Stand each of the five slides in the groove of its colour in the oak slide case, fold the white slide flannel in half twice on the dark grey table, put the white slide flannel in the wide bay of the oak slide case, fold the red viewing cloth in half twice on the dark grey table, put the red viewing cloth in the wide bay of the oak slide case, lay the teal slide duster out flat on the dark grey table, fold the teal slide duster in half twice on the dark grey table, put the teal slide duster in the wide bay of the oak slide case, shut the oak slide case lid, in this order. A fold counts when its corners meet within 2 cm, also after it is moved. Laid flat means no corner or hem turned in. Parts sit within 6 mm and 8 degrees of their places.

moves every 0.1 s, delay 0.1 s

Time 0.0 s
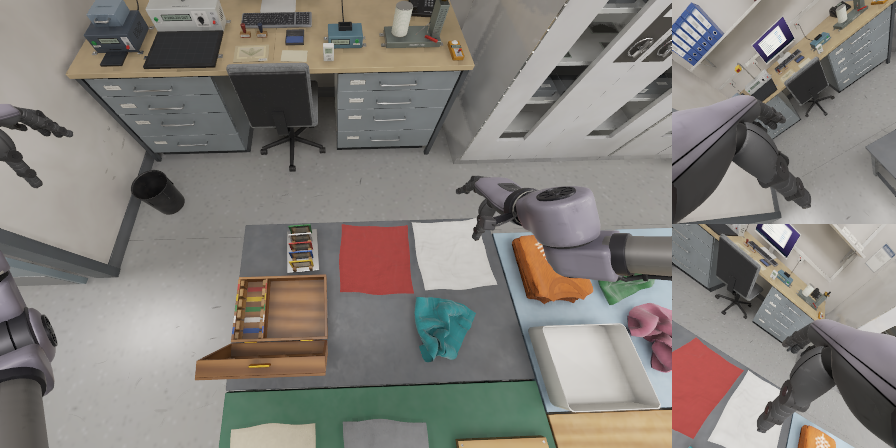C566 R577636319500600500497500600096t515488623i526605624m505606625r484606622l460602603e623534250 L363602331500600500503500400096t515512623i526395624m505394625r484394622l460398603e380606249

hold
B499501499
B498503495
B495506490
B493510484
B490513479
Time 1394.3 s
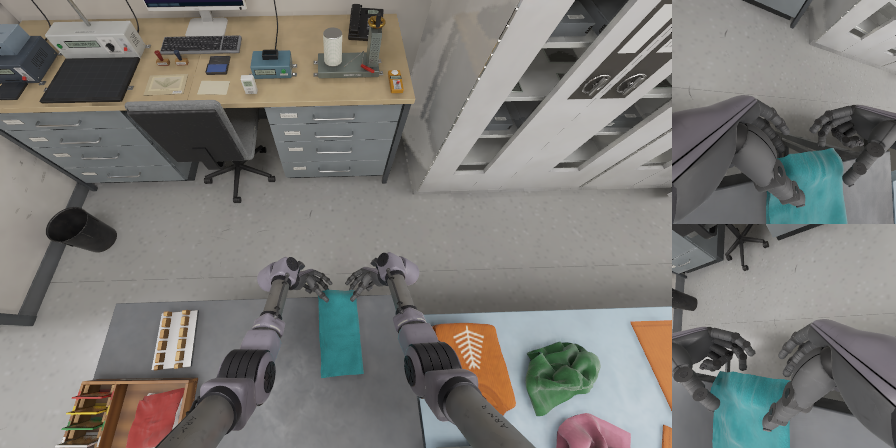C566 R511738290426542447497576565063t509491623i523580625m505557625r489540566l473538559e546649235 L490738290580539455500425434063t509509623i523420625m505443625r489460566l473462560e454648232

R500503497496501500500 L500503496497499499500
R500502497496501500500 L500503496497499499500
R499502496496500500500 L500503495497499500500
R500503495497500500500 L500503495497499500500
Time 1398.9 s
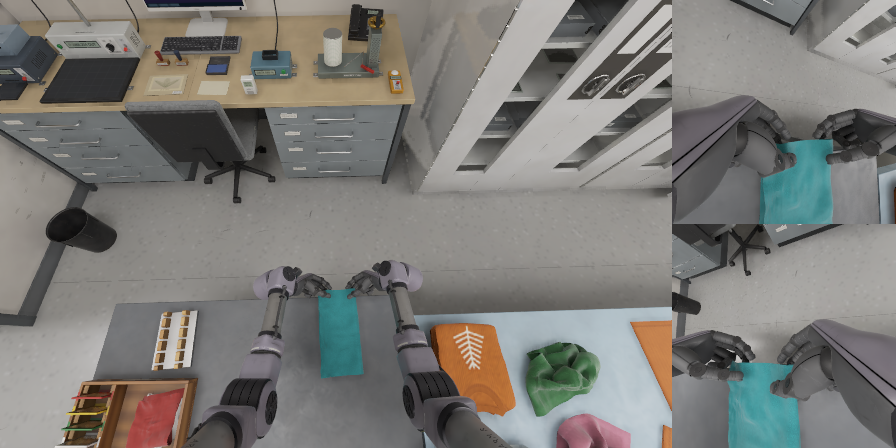C566 R510731286425544450498573568020t515529626i523572625m505557625r489540566l473538559e545653221 L490732286583539460502427432015t516466625i523429625m505443625r489460566l473462560e456652218

hold
hold
L501500498
R500499499501500500500 L501499498
L501499498501499500500
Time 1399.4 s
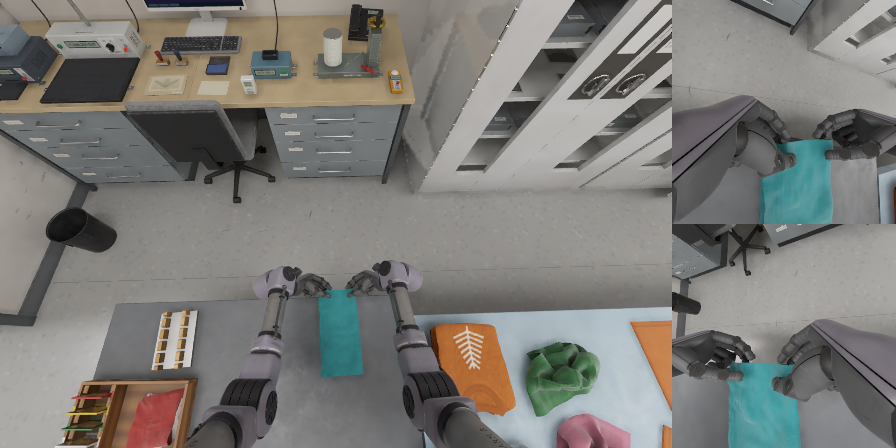C566 R510731286425544451498573568015t516534624i523572625m505557625r489540566l473538559e545653221 L490732286583539460502427432015t516466625i523429625m505443625r489460566l473462560e456652218

L501499498
R500499500 L501499498
R500499500501500500500 L501498498
R500499499 L500499499501500500500
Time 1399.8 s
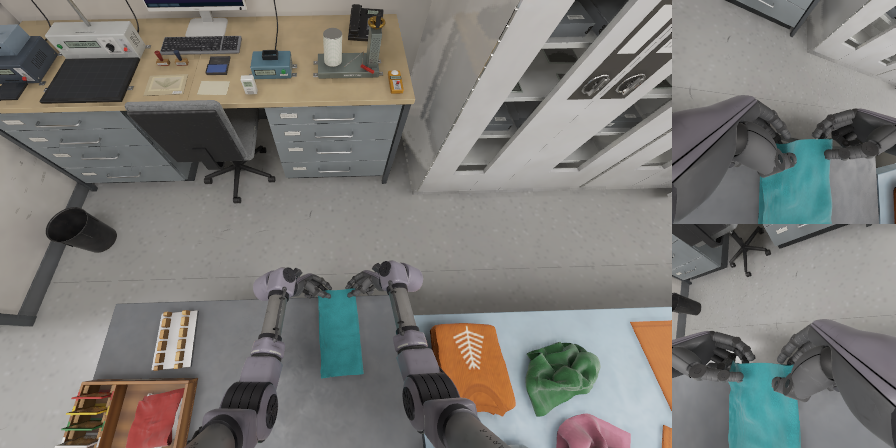C566 R510731286425544451498572569015t516534624i523571625m505557625r489540566l473538559e544653221 L490731285583540461502428431015t516466625i523429625m505443625r489460566l473462560e456653217

hold
hold
hold
Rt499502500i500496500m500497500 Lt499497500i500502500m500503500
Rt499503500i500495500m500495500 Lt499495500i500504500m500505500
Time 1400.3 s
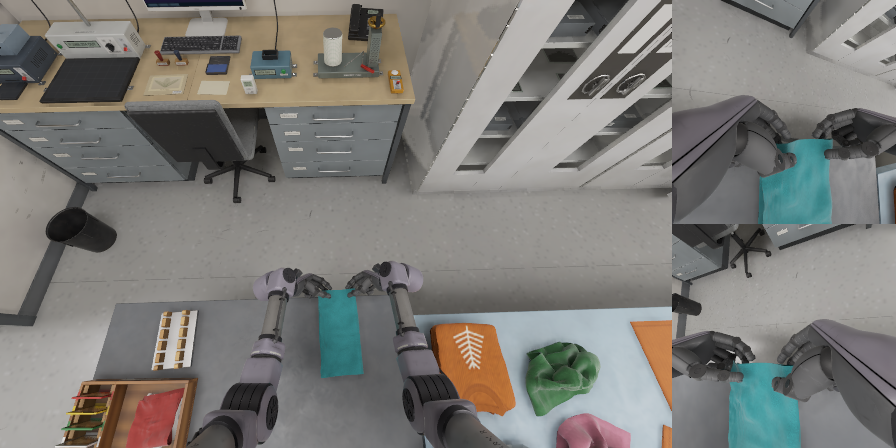C566 R510730286425545451498572569015t516534624i523571625m505557625r489540566l473538559e544653220 L490731285583540461502428430015t516466625i523429625m505443625r489460566l473462560e456653216

Rt499503500i499495500m500495500 Lm500505500
Rt500504500i499495500m500499500 Lt500495500i500504501m500500499
Ri499495500m500501499 Lt500495500i500504500m500499499
Rt500504500i499494500 Lt500495500i500505500
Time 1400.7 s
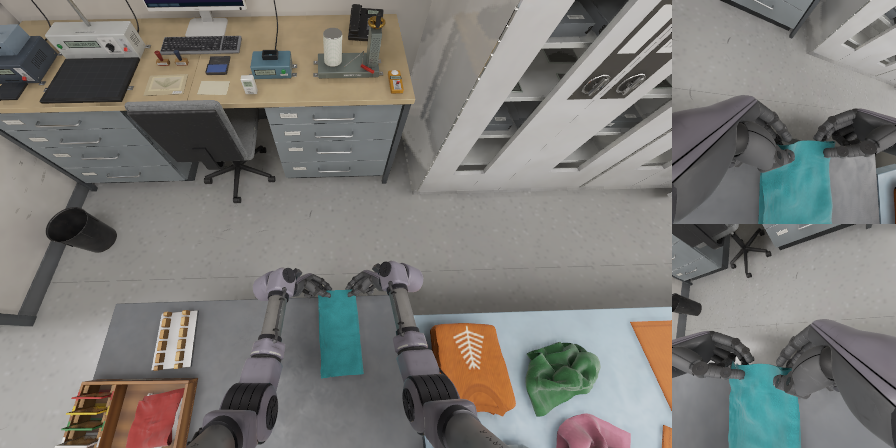C566 R510730286425545451498572569006t515538624i522564626m505553625r489540566l473538559e544653220 L490731285583540461502428430006t515460625i522434626m505445626r489460566l473462560e456653216

Rt500504500i499494500 Lt500494500i499506500
Rt500504500i499494499
Rt500505500i499494499 Li499506500
Rt500505500i500495500 Lt500496499i499507499
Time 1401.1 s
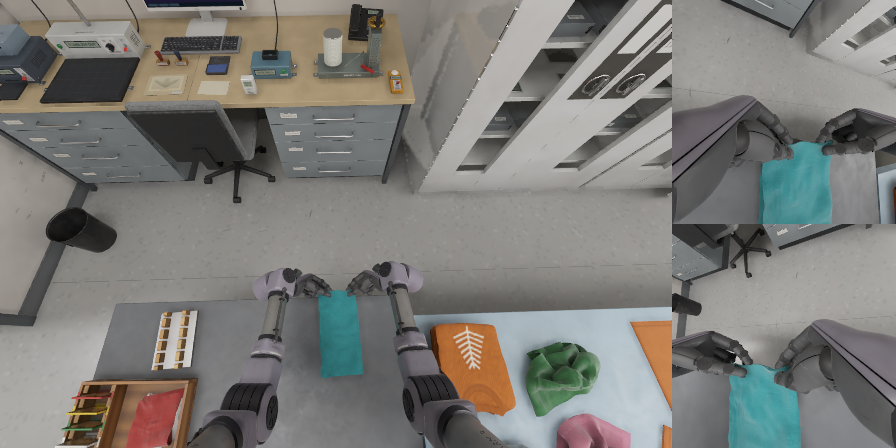C566 R510730286425545451498572569000t515542625i521557625m505555625r489540566l473538559e544653220 L490731285583540461502428430001t515457625i522439626m505442626r489460566l473462560e456653216

Ri500495500 Li499508499
Rt500505499i499493499 Li499508499
Rt500504499i499492499 Li499508499
Rt501506499i500495499 Li499509498
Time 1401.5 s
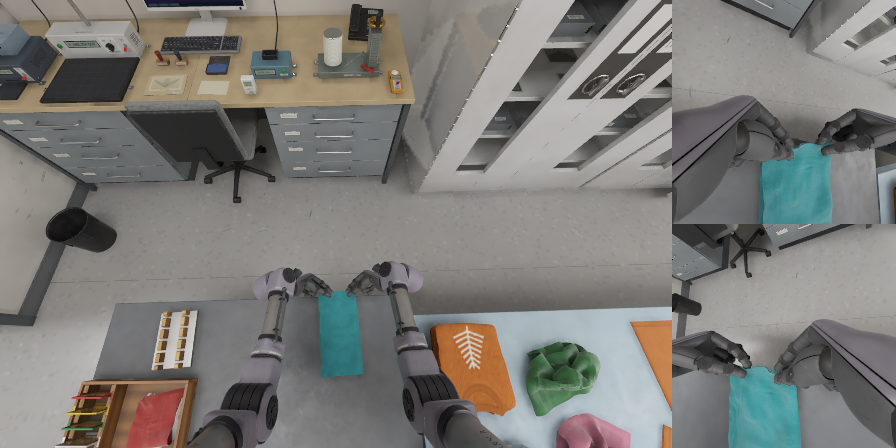C566 R510730286425545451498572569000t514542626i521556627m505556625r489540566l473538559e544653220 L490731285583540461502428430000t514458626i521444627m505442626r489460566l473462560e456653216

Rt502514496i499492497m500495498r500500499l500500499 Lt501490497i500506498m500504498
Rt503523492i499488495m500491496r500500497l500500497 Lt502483495i499508497m500507497r500500497l500500498
Rt504528489i499485494m500489495
Rt503523491i499486495m500491496r500500497l500500498 Lr500500497l500500497
